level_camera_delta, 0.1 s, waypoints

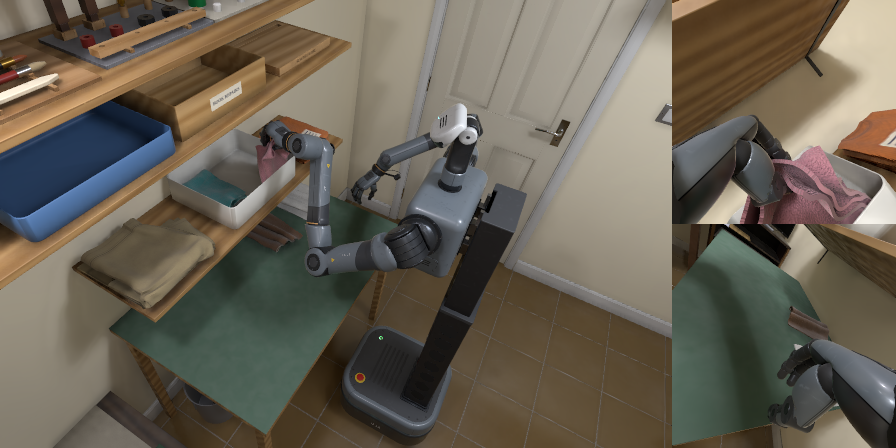R 213 1269 1431, -1 100 1, -90 0 -44, 36, tips 17 20 124, 26 73 124, 6 73 124, -15 73 121. L -160 828 1200, -39 81 43, 55 58 -60, 6, tips 11 -26 123, 23 -46 123, 6 -51 126, -13 -48 121. Base. Camera 1365, 5 71 70, 100 -7 0

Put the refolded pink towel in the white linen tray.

R500500500500500500501t500500500i500500500m500500500r500501500 L475532516497500497494t510467488i499517491m500514492r500500501 B500500500
